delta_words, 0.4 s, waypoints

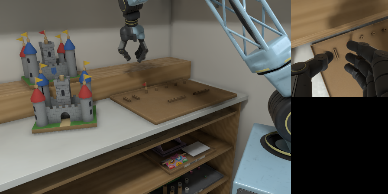R -65 223 1229, -1 91 42, 97 -10 23, 27, tips 0 -26 176, 30 24 178, 0 24 178, -30 24 178. Camera 455, -1 34 94, 100 2 0

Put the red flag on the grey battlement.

R right 51 down 72 away 66 cw 29 tipright 1 open 1t500500500i500500500m500500500r500500500
